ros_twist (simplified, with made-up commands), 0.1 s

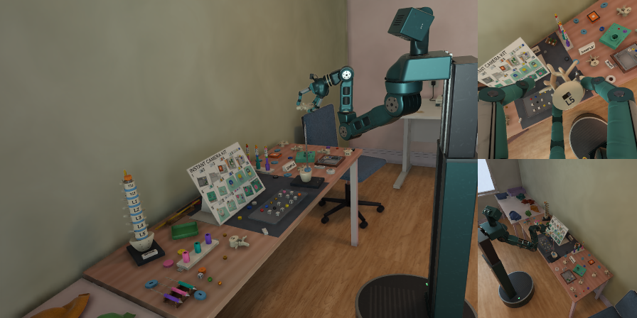R 491 -246 445, 56 -16 -81, -81 -30 -50, 65, tips 0 -50 152, 45 26 153, -18 10 154. Base. Camera 169 1518 841, 36 -87 -33, -93 -34 -12

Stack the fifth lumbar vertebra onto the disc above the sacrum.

twist: {linear: {x: 0.143, y: -0.087, z: -0.067}, angular: {x: 0.28, y: 0.00, z: -0.09}}
gripper: {position: 0.051}
thumb: {thumb_x: 0.000, thumb_y: 0.000, thumb_z: 0.000}
index: {index_x: 0.000, index_y: 0.000, index_z: 0.000}
middle: {middle_x: 0.000, middle_y: 0.000, middle_z: 0.000}
cmd_vel: {linear: {x: 0.000, y: 0.000}, angular: {z: 0.00}}
